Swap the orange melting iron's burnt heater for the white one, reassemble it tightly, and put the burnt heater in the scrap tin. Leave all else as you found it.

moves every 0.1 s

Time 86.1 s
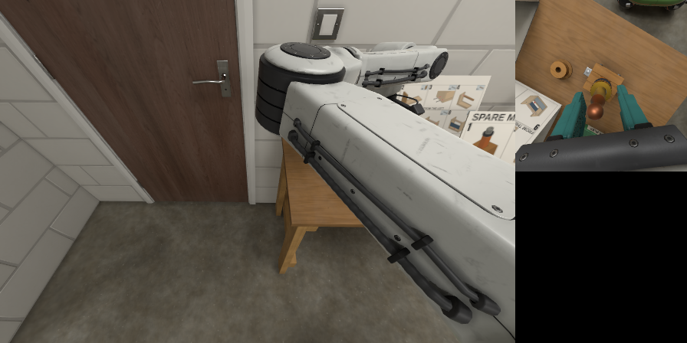C551 R583602359521595478426501432047e510535311 E475550

R500500500492461491500
R500499500497459495500
R500499499499457498500
R500500498500457500500
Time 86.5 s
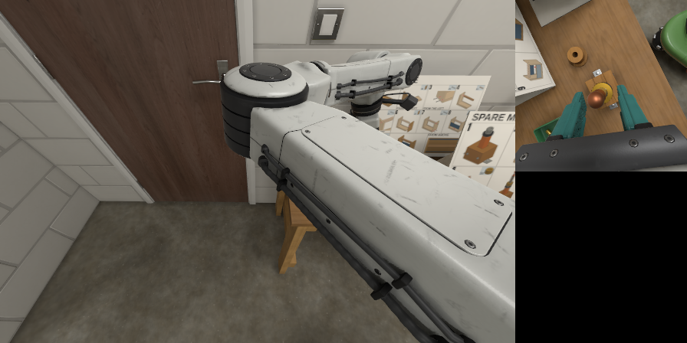C551 R583602359540591491479500402047e499536304 E475550

R500500499500458500500
R500499499500459500500
R501499498500460500500
R501500498500459500500
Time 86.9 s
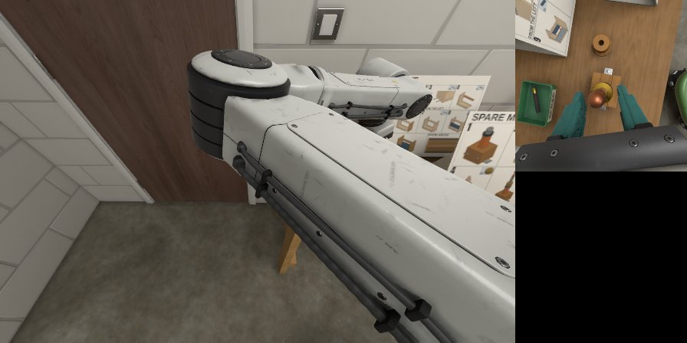C551 R583602358537592516539500408047e493531299 E475550

R501500499500458499500
R501500499501457499500e502530501
R501500499501456500500
R501500500500456500500
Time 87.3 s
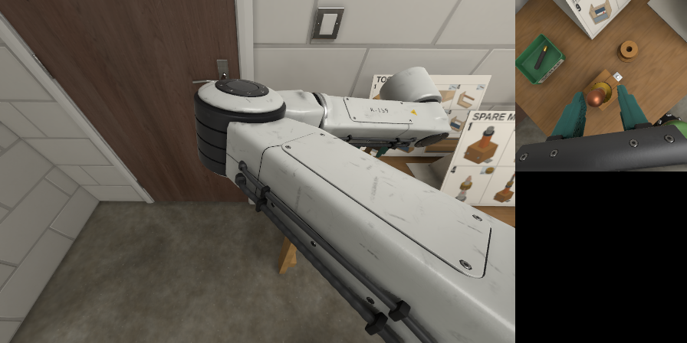C551 R583602358521591535586500450047e494539300 E475550

R502499500500456500500
R502500500500455500500
R501500500500455501500
R501500500500456501500
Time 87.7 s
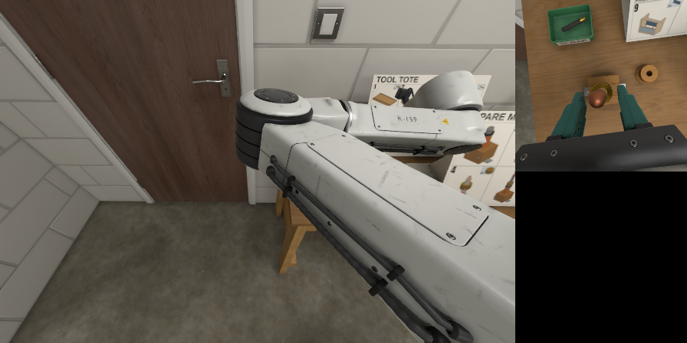C551 R583602358495591540599500514047e505545308 E475550

R501500500500456500500e535502519
R501500500500455500500e534485519
R501500500499455501500e535471519
R501501501500457501500e534477516
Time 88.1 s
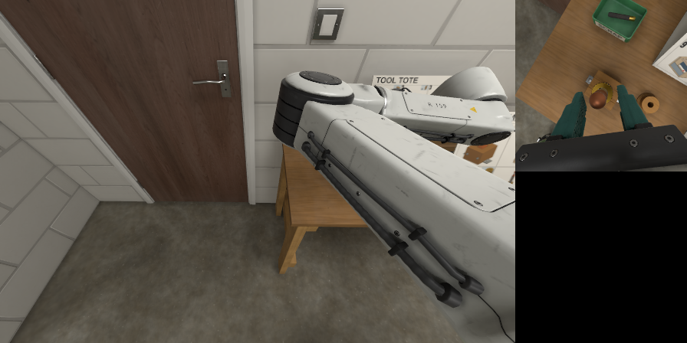C550 R584603358471591528569500572047e519540316 E475550

R501504501501458501500e531484512
R501511501501463501500e527495509
R500516500500470501500e520501506
R499518500500481500500e512502503
